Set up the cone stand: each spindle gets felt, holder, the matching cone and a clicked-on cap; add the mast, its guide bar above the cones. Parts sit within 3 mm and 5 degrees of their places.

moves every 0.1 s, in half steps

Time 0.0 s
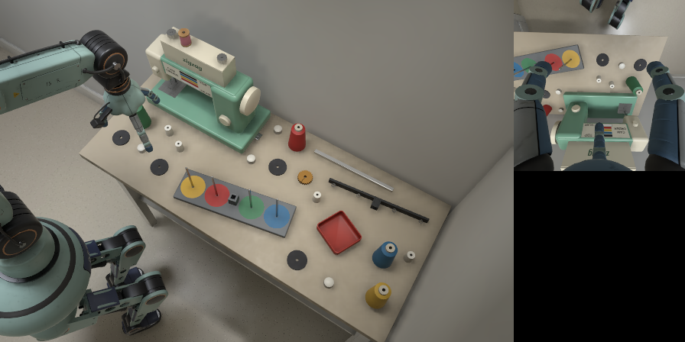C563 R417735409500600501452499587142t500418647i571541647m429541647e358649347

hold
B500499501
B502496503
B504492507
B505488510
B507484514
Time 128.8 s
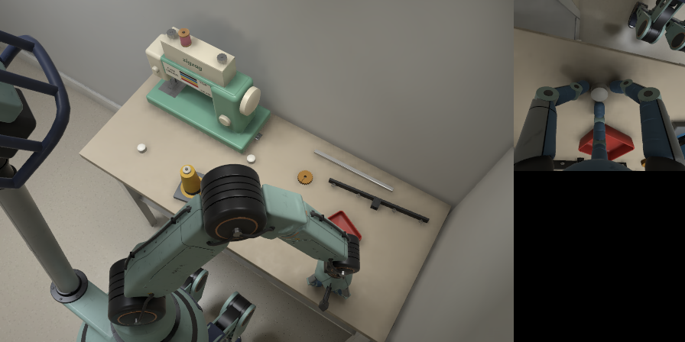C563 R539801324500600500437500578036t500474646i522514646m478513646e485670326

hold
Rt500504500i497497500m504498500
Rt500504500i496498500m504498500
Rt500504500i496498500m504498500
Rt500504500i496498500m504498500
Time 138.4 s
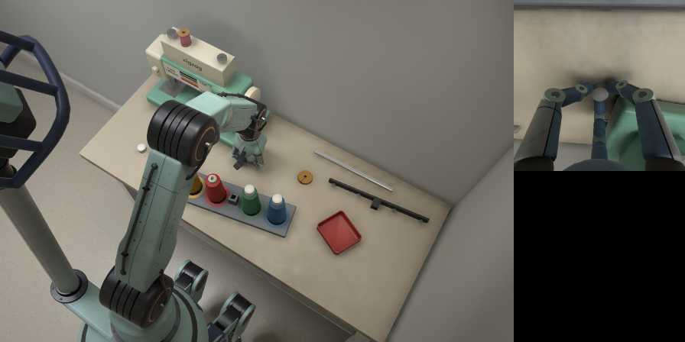C563 R486801419498600503437496578023t500481647i518510647m484510648e460675363

Rt500509495i489494494m512493493
Rt500518490i478487486m523487485
Rt500525486i471483478m531483477
Rt500523487m529483478
R500486500
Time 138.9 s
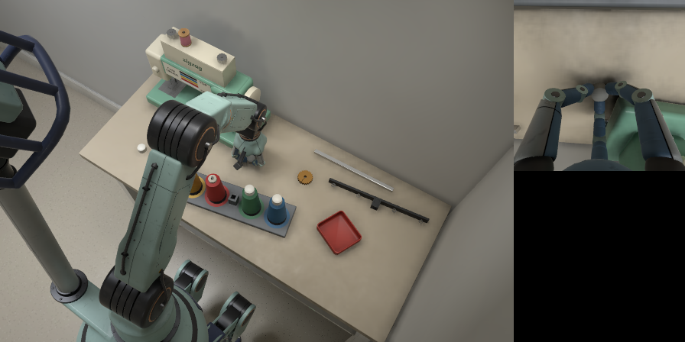C563 R486801419498600503437496578020t500483646i516509646m485509646e460675363

R498462499i472484480
R491436490
R480416474
R468408458
R457412447
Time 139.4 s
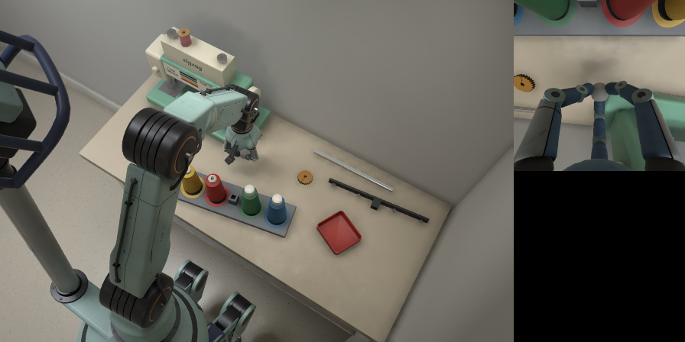C563 R481781412498600504437496578020t500482646i516509646m485509646e454664351

R451422440
R448428433
R445438429
R442446428
R446464432
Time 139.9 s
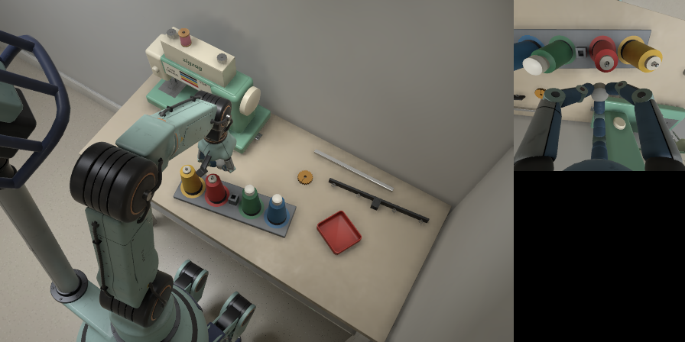C563 R466763394499600504437496578019t500482646i516509646m485509646e441651327

R461492449
R478508471
R489508489
hold
hold
hold
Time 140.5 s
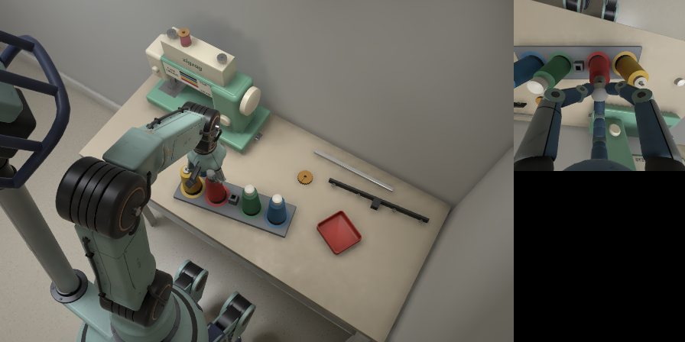C563 R461764388498600503437496578019t500482646i516509646m485509646e438650320

R500508500
R500516500497500501500
R500518500
R500516500
R501516498
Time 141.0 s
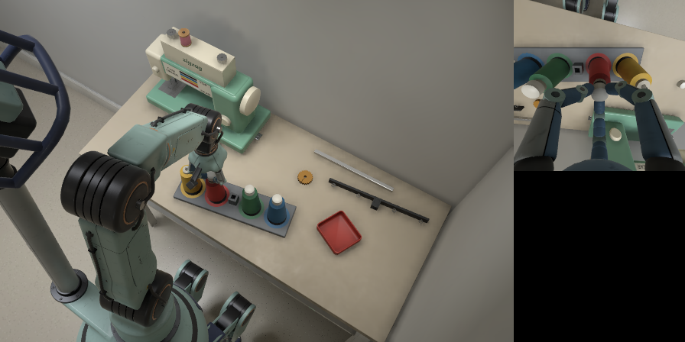C563 R461767388497600502437497578019t500482646i516509646m485509646e440650322

R500518500
R500518500
R500518500
R500522500
R500526500
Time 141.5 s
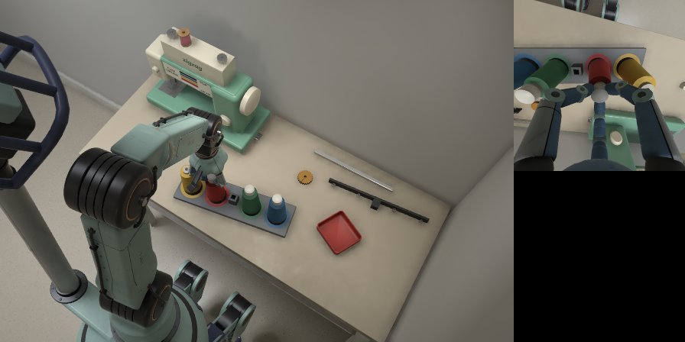C563 R462770388498600502437497578019t500483645i516509645m486509645e440651324

R500524500
R500524500
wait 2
R500516500
R500508500
R500500500
